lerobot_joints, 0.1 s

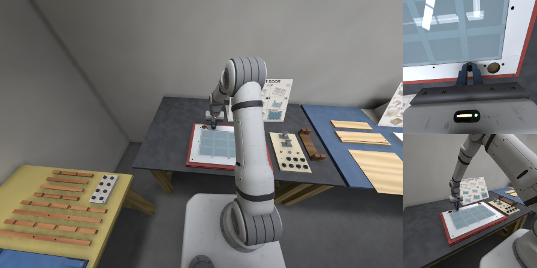R joints -9 43 98 0 40 13, 616 86 63, -1 0 -100, 6 100 0, 12. Torso joints 513. Base. Camera 0 152 738, 63 2 -78, 3 -100 0
{"j1.pos": -8.8, "j2.pos": 43.0, "j3.pos": 97.8, "j4.pos": 0.0, "j5.pos": 39.6, "j6.pos": 12.5, "grip.pos": 10, "t1.pos": 512.6, "forward.pos": 0.0, "left.pos": 0.0, "turn_left.pos": 0.0}

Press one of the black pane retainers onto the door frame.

{"j1.pos": -8.7, "j2.pos": 43.4, "j3.pos": 97.8, "j4.pos": 0.0, "j5.pos": 39.2, "j6.pos": 12.4, "grip.pos": 0, "t1.pos": 512.6, "forward.pos": -0.1, "left.pos": 0.0, "turn_left.pos": 0.0}
